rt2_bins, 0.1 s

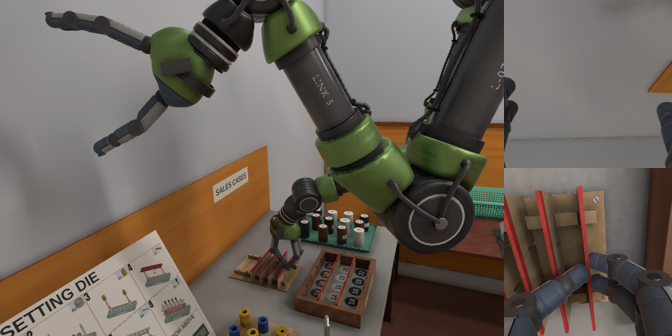R 523 -72 50, -3 0 -100, -100 2 3, 0, tips 0 -7 144, 12 7 146, -12 7 146. L 559 469 600, 88 46 -13, -11 -6 -99, 126, tips 0 75 145, 12 -74 147, -12 -74 147. Base. Camera 201 748 604, 44 -86 -28, -90 -44 -6

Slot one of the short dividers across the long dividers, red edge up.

0 128 128 136 128 128 128 255 128 128 128 128 128 128 128 128 128 128 128 128 128 128 128 0 128 128 128 128 128 128 128 128 128 128 128 128
